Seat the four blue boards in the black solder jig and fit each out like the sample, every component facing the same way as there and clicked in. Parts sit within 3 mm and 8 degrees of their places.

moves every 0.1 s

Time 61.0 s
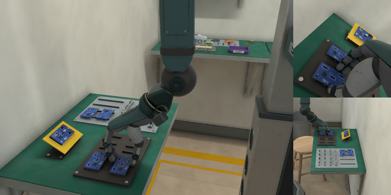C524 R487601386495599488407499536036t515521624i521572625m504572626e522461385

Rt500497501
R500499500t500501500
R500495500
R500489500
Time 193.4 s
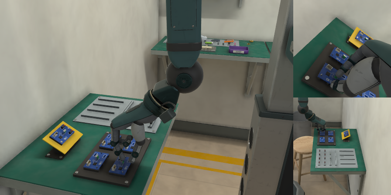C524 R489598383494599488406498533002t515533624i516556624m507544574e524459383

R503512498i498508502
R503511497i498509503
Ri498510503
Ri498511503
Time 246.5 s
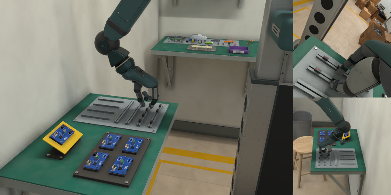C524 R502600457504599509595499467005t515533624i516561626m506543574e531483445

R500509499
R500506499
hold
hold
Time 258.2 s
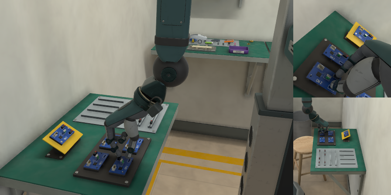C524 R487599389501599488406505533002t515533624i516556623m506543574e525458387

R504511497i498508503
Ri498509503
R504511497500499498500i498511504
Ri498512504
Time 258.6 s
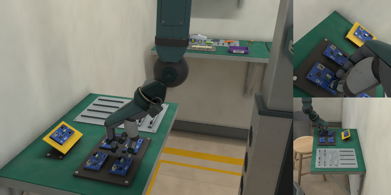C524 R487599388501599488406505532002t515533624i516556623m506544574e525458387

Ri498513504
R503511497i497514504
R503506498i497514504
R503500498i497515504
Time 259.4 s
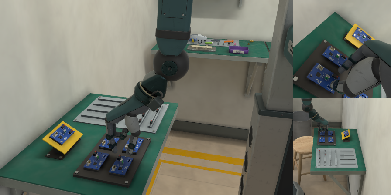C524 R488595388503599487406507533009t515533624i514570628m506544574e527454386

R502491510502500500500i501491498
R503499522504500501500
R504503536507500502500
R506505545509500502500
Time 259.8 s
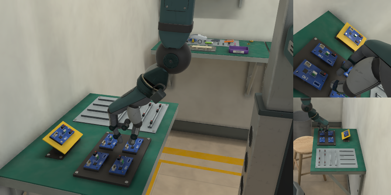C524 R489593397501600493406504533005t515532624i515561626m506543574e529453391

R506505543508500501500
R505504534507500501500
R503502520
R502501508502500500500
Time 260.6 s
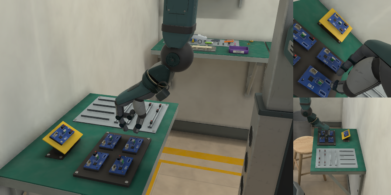C524 R491595411500600503405499532005t515532624i515561626m506543574e530455400

R500500501 B470500500
B455500500
B447500501
B446500501
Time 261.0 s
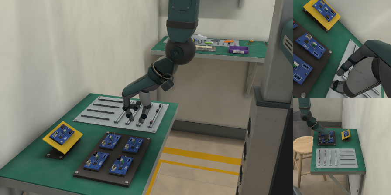C524 R495595428500600503405499533005t515532624i515561626m506543574e535455416

B452500501
B464500500
B480500500
hold
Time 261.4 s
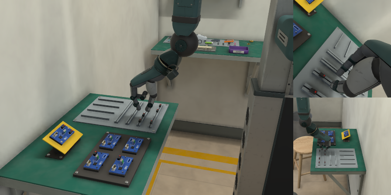C524 R499595443500600502405499532005t515532624i515561626m506543574e538455431

hold
hold
hold
hold
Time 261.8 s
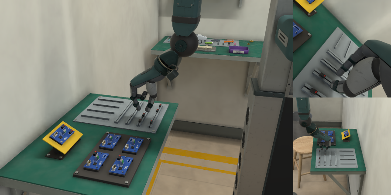C524 R499595442500600503405499532005t515532624i515561626m506543574e538455431

hold
R499501498
R495507492498500501500
R492514485497500501500
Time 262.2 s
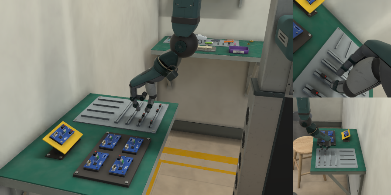C524 R498596441500600502405499533005t515532624i515561626m506543574e537456430

R493515487
R497512495
R500508499
R501506500
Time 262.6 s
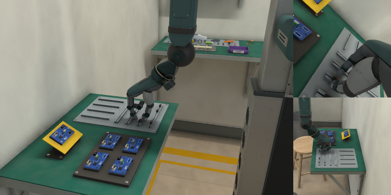C524 R496601438499600500405500532005t515532624i515561626m506543574e534461429

hold
hold
R500500500
hold
Rt500504500i501494500
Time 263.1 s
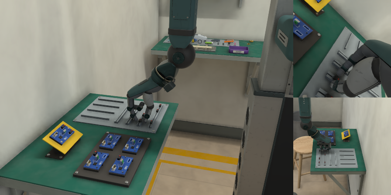C524 R496602438499600500405499532005t515532624i515561626m506543574e534462429

hold
Rt500504500i501493500
Rt500504500i501493499
Rt500504500i500498499
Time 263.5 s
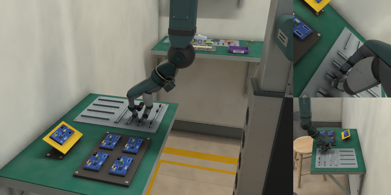C524 R496602438499600500405499532000t515536625i516555626m506543574e534462429

Rt500502499i500496498m500500499
Ri500496499m500500498
hold
Rm500500498
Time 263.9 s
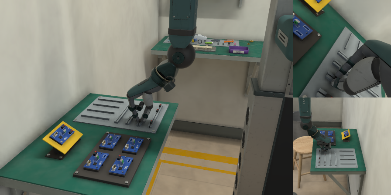C524 R496602438499600500405499532000t515536624i516554626m506544573e534462429

hold
hold
R500499500
R500498500
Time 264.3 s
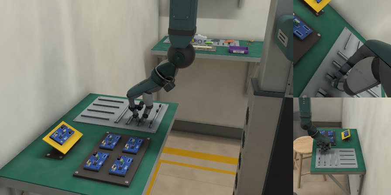C524 R496602438499600500405499532000t515536624i516554626m506544572e534462429

R500497500
R500496500
R500493500
R500490500
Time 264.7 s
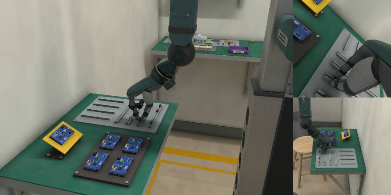C524 R496600438499600500405499532000t515536624i516554626m506544572e535460429

R500487499
R498486500
R488490506499500498500
R476496512499500495500
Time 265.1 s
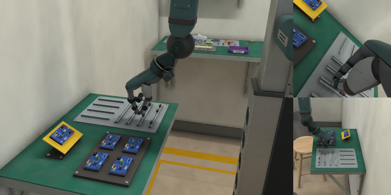C524 R496595438499600500405500532000t515536624i516554626m506544572e537455428

R470499515499500493500
R471499515499500494500
R482499509499500496500
hold
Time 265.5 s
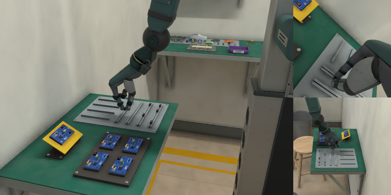C524 R484595444508600498406508532000t515536624i516554626m506544572e537457429

hold
hold
R500500501 B504500500
B516500500
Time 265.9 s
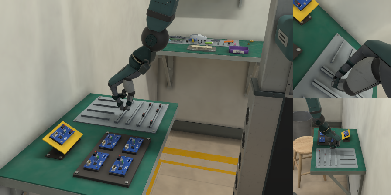C524 R484595444509600497406509532000t515536624i516554626m506544572e537457429

B532500501
B546500501
B552500501
B549500501
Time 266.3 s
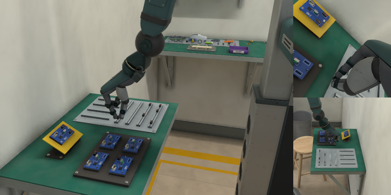C524 R480595427509600498406509532000t515536624i516554626m506544572e532457413

B539500501
B524500501
hold
hold
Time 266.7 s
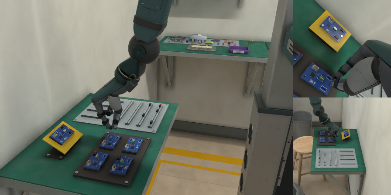C524 R477595415509600498406509532000t515536624i516554626m506544572e529457401

hold
hold
hold
hold
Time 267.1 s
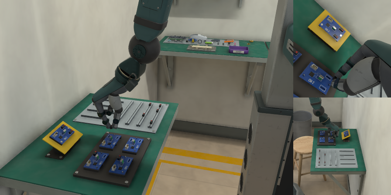C524 R477595416509600498406509532000t515536624i516554626m506544572e530457402

hold
R496505498499502501500
R492511497497504501500
R493511498
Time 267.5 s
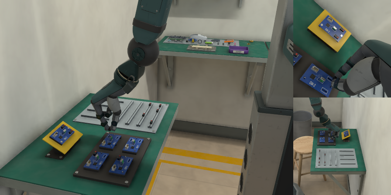C524 R475597415508600496406509534000t515536624i516554626m506544572e528459402

R497508499
R500504499500500501500
R501502500
hold
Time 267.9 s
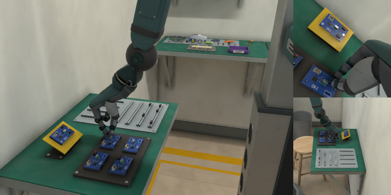C524 R474599415507600495407508535000t515536624i516554626m506544572e527461402

hold
hold
R500501499
R500502499
hold
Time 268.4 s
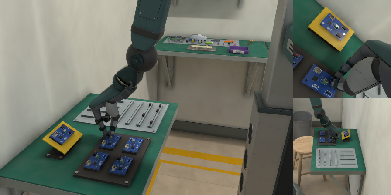C524 R475600415507600495407508535000t515536624i516554626m506544572e527462402

hold
hold
R500501500
hold
R500502500
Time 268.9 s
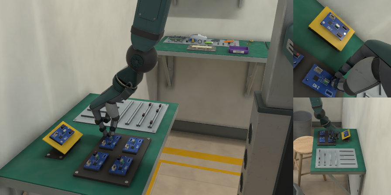C524 R475600415507600495407508535000t515536624i516554626m506544572e527462402

hold
hold
hold
Rt501501500i500499500
Rt500501500i500501500
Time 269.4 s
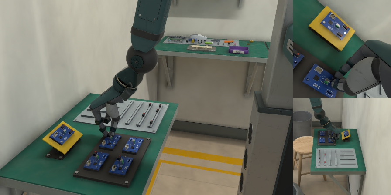C524 R475600415507600495407508535000t515535624i516553626m506544572e527462402

Rt500498500i500502500
Rt500496500i500504500
Rt500495500i499509501
Ri498509501
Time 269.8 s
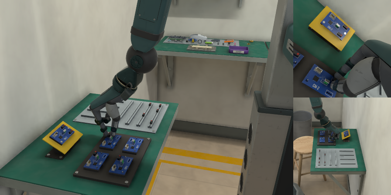C524 R475600415507600495407508535002t515531625i517553626m506544572e527463402

Rt500500499i499509500m500500501
Rt500503500i499506499m500500502
hold
hold
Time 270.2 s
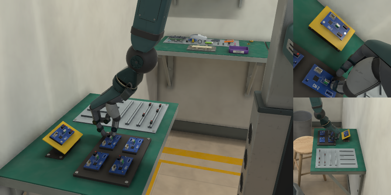C524 R475600415507600495407508535005t515532625i515560626m506544573e527463402

Rm500500501
hold
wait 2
R501499499
R502498499
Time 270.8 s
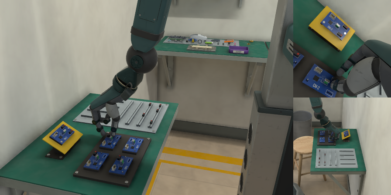C524 R475600415507600495407508535005t515533625i515561626m506544574e527462402

R503497499
R502496500
R501494500
R501494499502498501500
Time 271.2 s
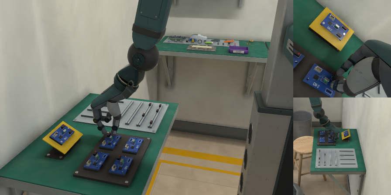C524 R475599415507600495407508535005t515533625i515561626m506544574e528461402

R504495497502497501500
R509498496
R509500496
R505500498
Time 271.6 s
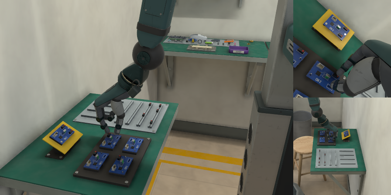C524 R478597414506600497406507533005t515533625i515561626m506544574e528459401

hold
hold
R500503499
R501506499
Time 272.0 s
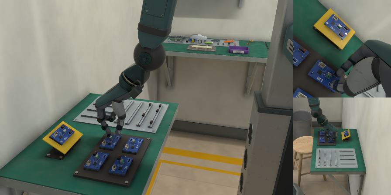C524 R478598413506600497406507533004t515533625i515560625m506544574e528459401

R501507500
R501509500i500501500
R502510500
R503512500
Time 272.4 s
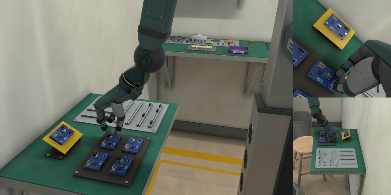C524 R478599414505600497406505533003t515533625i516557624m506544574e528460401

R503512499i499505502
R504511497
Ri498508503
Ri498509503
